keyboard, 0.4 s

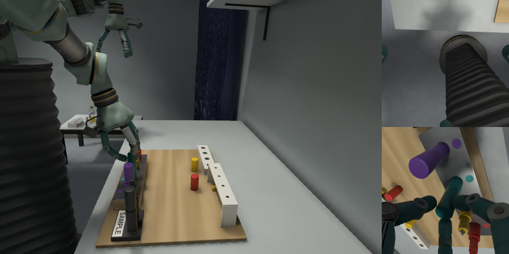R -153 281 566, 32 94 6, -64 17 75, 25, tips 0 -21 146, 18 10 146, -18 10 145. L -301 39 1012, 0 100 0, 61 0 -79, 142, tips 0 82 147, 71 -41 147, -71 -41 147. Base. Camera 400, 1 33 94, 100 -4 0

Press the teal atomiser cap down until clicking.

R> d2 r21 k1 j7 z4 thumb 0 -1 1 index -1 1 1 middle -1 1 0
